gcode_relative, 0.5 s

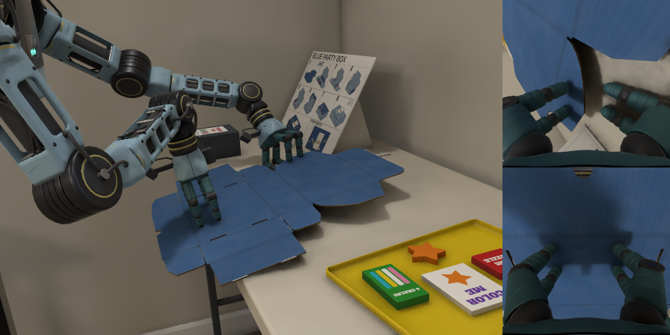R 380 -7 16, 17 0 -98, 0 100 0, 76, tips 19 -48 131, 19 44 131, -19 48 131, -19 -47 131. L 636 150 23, 28 -61 -74, -28 68 -67, 41, tips 19 29 113, 19 -29 113, -19 -29 113, -19 28 113. Base. Camera 251 -933 389, 24 92 -30, 96 -27 -9

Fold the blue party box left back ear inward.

T1 G91 G1 X22.5 Y-23.8 Z23.2 A0.3 B5.6 C-0.2 S86.4
T1 M100 (thumb) 0.0 1.4 0.0
T1 M100 (index) 0.0 3.4 -0.8
T1 M100 (middle) 0.0 -1.5 0.1
T1 M100 (ring) 0.0 -0.9 -0.3
T2 G91 G1 X12.7 Y-26.4 Z-1.2 A0.0 B0.0 C0.0 S40.7
